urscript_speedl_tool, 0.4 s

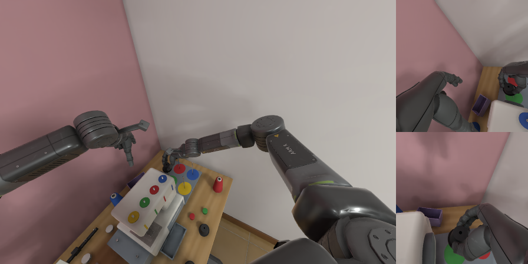R -167 593 429, -39 88 -26, -56 0 83, 29, tips 15 23 124, 23 66 125, 6 68 125, -10 43 56, -22 42 51. L -262 394 348, 0 100 0, 33 0 -94, 96, tips 15 12 123, 23 -106 124, 6 -106 125, -10 -40 66, -21 -39 59. Base. Camera 779, 0 64 77, 100 0 0

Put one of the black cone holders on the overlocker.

speedl(in_tool([-0.024, 0.003, 0.043, 0.00, -0.10, 0.00]), a=5) # right
rq_move(217) # right
set_thumb([0.000, 0.000, 0.000]) # right
set_index([0.000, 0.000, 0.000]) # right
set_middle([0.000, 0.000, 0.000]) # right
set_ring([0.000, 0.000, 0.000]) # right
set_little([0.000, 0.000, 0.000]) # right
speedl(in_tool([0.000, 0.000, 0.000, 0.00, 0.00, 0.00]), a=5) # left
rq_move(0) # left
set_thumb([0.000, 0.000, 0.000]) # left
set_index([0.000, 0.000, 0.000]) # left
set_middle([0.000, 0.000, 0.000]) # left
set_ring([0.000, 0.000, 0.000]) # left
set_little([0.000, 0.000, 0.000]) # left
set_base([0.000, 0.000, 0.000])
